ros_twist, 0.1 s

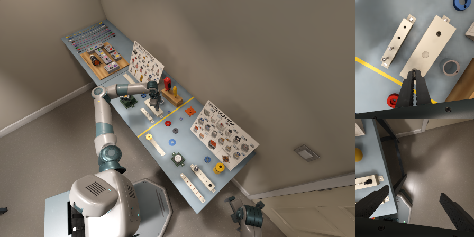R 603 -239 163, 0 0 -100, 0 -100 0, 128. L 422 607 72, 0 0 -100, 50 87 0, 7. Base. Camera 342 -123 1173, 16 46 -87, 94 -34 -1

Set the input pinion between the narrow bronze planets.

right_twist: {linear: {x: 0.000, y: 0.000, z: 0.000}, angular: {x: 0.00, y: 0.00, z: 0.00}}
right_gripper: {position: 0.128}
left_twist: {linear: {x: -0.115, y: 0.111, z: 0.109}, angular: {x: -0.02, y: -0.03, z: 0.14}}
left_gripper: {position: 0.000}
cmd_vel: {linear: {x: 0.000, y: 0.000}, angular: {z: 0.00}}
